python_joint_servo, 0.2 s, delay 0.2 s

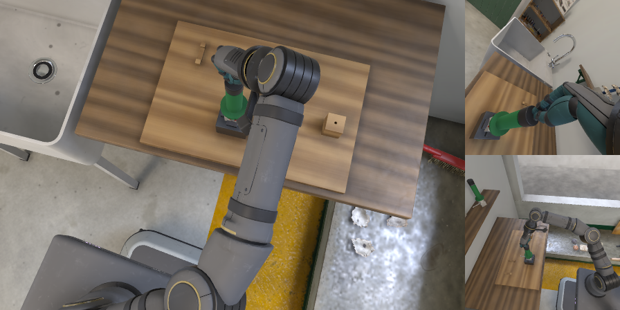R joints 60 54 87 61 -27 80 -64, 544 -78 269, 12 -5 -99, 39 92 0, 0, tips 12 35 104, 20 40 105, 4 40 104. Torso joints 540. Base. Camera 259 -181 961, 22 8 -97, 35 -94 0
arm.servo_j([1.045, 0.950, 1.517, 1.069, -0.473, 1.402, -1.116])
arm.gripper.move(0.000)
arm.move_thumb(0.012, 0.035, 0.104)
arm.move_index(0.020, 0.040, 0.105)
arm.move_middle(0.004, 0.040, 0.104)
torso.move(0.540)
base.move(0.000, 0.000, 0.000)

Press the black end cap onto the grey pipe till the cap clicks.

arm.servo_j([1.036, 0.950, 1.514, 1.051, -0.474, 1.418, -1.124])
arm.move_thumb(0.014, 0.048, 0.099)
arm.move_index(0.018, 0.035, 0.103)
arm.move_middle(0.004, 0.036, 0.102)
torso.move(0.539)
